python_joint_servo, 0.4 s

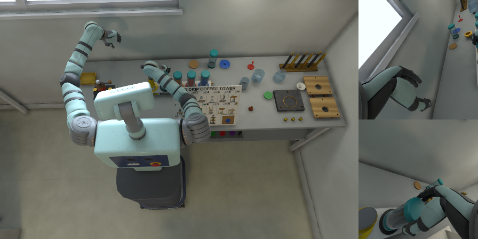R joints 49 6 -38 72 43 -127 130, 544 -68 180, -1 1 -100, 72 -69 -1, 65, tips 12 1 105, 18 79 106, 3 79 105. L joints 71 42 -42 61 96 -80 15, 651 196 358, 0 0 -100, -83 56 0, 40, tips 13 -13 105, 18 -66 105, 4 -65 105. Torso joints 351. Base. Camera -308 -159 1419, 40 0 -92, -3 -100 -1
right.servo_j([0.855, 0.105, -0.662, 1.263, 0.748, -2.219, 2.270])
right.gripper.move(0.065)
right.move_thumb(0.012, 0.001, 0.105)
right.move_index(0.018, 0.079, 0.106)
right.move_middle(0.003, 0.079, 0.105)
left.servo_j([1.237, 0.725, -0.729, 1.065, 1.672, -1.394, 0.261])
left.gripper.move(0.040)
left.move_thumb(0.013, -0.013, 0.105)
left.move_index(0.018, -0.066, 0.105)
left.move_middle(0.004, -0.065, 0.105)
torso.move(0.351)
base.move(0.000, 0.000, 0.000)

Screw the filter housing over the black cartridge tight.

right.servo_j([0.850, 0.435, -0.850, 1.518, 0.876, -1.603, 1.435])
right.gripper.move(0.066)
right.move_index(0.018, 0.078, 0.106)
right.move_middle(0.004, 0.079, 0.105)
left.servo_j([1.236, 0.724, -0.729, 1.063, 1.671, -1.392, 0.258])
left.move_index(0.018, -0.066, 0.106)
